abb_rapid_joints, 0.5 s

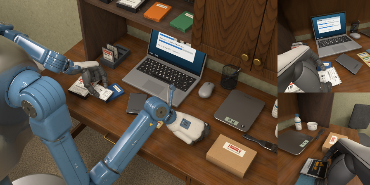R joints -6 13 23 125 -11 -87 75, 569 -577 799, 46 4 -88, 7 -100 -1, 43, tips 20 21 176, 22 105 178, 9 64 89, -15 61 79, -31 59 72. L joints 53 28 -86 133 14 -87 111, 501 -103 849, 3 -45 -89, -100 -8 1, 28, tips 22 -32 176, 23 -99 178, 9 -64 90, -14 -61 80, -32 -59 72. Torso joints 355. Camera -465 -1047 2204, 56 42 -72, 58 -82 -3
T_ROB_R: MoveAbsJ [-5.6,12.6,23.0,125.2,-10.8,-87.2,74.8], vmax, fine, tool0;
T_ROB_R: g_MoveTo 42.7;
T_ROB_R: Set_thumb [19.7,21.0,176.4];
T_ROB_R: Set_index [21.7,105.4,178.0];
T_ROB_R: Set_middle [9.1,64.4,88.9];
T_ROB_R: Set_ring [-14.7,60.8,79.3];
T_ROB_R: Set_little [-31.3,59.4,72.4];
T_ROB_L: MoveAbsJ [52.9,28.3,-86.3,133.2,13.8,-86.7,110.9], vmax, fine, tool0;
T_ROB_L: g_MoveTo 27.6;
T_ROB_L: Set_thumb [21.8,-32.4,176.5];
T_ROB_L: Set_index [22.9,-98.6,177.8];
T_ROB_L: Set_middle [9.4,-64.1,89.5];
T_ROB_L: Set_ring [-14.2,-60.8,79.9];
T_ROB_L: Set_little [-31.6,-59.3,72.3];
Set_torso [354.8];

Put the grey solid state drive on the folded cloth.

T_ROB_R: MoveAbsJ [-6.6,11.9,23.1,124.6,-11.2,-85.0,75.4], vmax, fine, tool0;
T_ROB_R: g_MoveTo 27.5;
T_ROB_R: Set_thumb [22.7,49.0,172.4];
T_ROB_R: Set_index [24.8,78.4,172.1];
T_ROB_R: Set_middle [9.1,64.5,88.9];
T_ROB_R: Set_ring [-15.0,61.3,78.9];
T_ROB_R: Set_little [-30.6,59.3,72.5];
T_ROB_L: g_MoveTo 12.2;
T_ROB_L: Set_thumb [23.4,-56.0,170.9];
T_ROB_L: Set_index [25.1,-76.2,171.4];
T_ROB_L: Set_middle [9.4,-63.7,89.9];
T_ROB_L: Set_ring [-14.4,-61.0,79.7];
T_ROB_L: Set_little [-31.1,-59.3,72.1];
